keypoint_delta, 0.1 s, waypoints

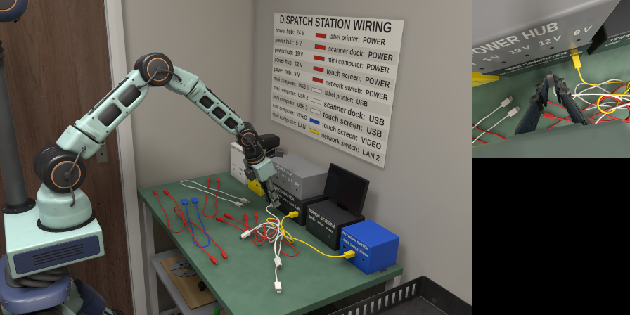R 133 657 1336, 35 92 19, 47 0 -88, 16. Base. Camera 730, 0 35 94, 100 -1 0

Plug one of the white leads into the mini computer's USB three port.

R507512504509500487494500514 B500500500
